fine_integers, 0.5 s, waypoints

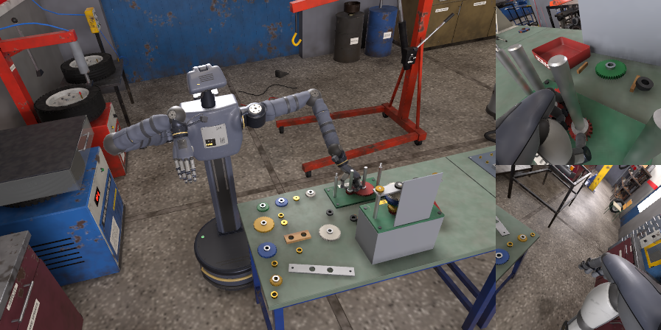R 492 -128 411, 0 0 -100, 100 0 0, 96, tips 15 -12 123, 21 106 124, 4 106 125, -13 107 122, -28 104 102. L 407 612 27, 36 -25 -90, -57 -82 0, 12, tips 17 -28 106, 18 -65 108, 6 -45 63, -10 -43 56, -22 -42 51. Base. Camera 1619 -62 1230, -79 11 -60, 21 97 -9
49246,-12772,41094,-22202,-22201,8,9600,1493,-1205,12306,2112,10564,12424,395,10632,12532,-1255,10668,12163,-2816,10435,10223,40736,61190,2663,27989,-8847,6491,1218,1749,-2762,10650,1794,-6504,10777,624,-4455,6286,-996,-4325,5563,-2196,-4207,5051,0,0,0

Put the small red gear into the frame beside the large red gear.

49256,-12772,41059,-22202,-22202,9,9600,1492,-1200,12307,2113,10562,12425,393,10631,12533,-1256,10666,12164,-2816,10434,10224,40734,61205,4343,28008,-8837,6457,1964,1739,-2155,10776,1767,-7064,10816,624,-4457,6278,-1008,-4348,5551,-2142,-4165,5081,-14,0,-1
